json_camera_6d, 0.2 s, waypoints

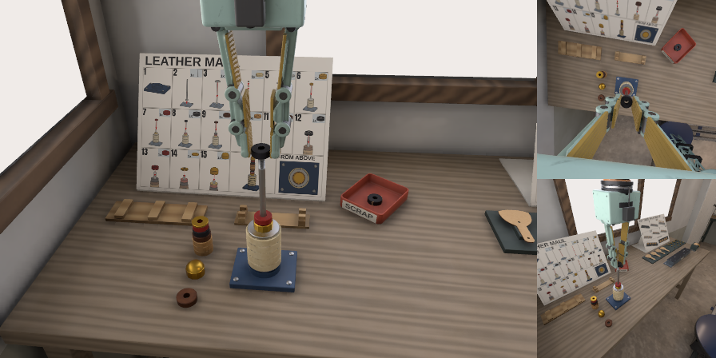R -11 -58 619, 2 83 55, 99 4 -10, 28. Camera 562, -2 -83 -56
{"arm": {"position": [-0.011, -0.058, 0.619], "rotation": [0.102, -0.551, 0.828, 0.995, 0.039, -0.096], "gripper": 0.028}}

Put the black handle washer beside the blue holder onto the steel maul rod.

{"arm": {"position": [-0.011, -0.050, 0.624], "rotation": [0.102, -0.555, 0.826, 0.995, 0.044, -0.093], "gripper": 0.001}}
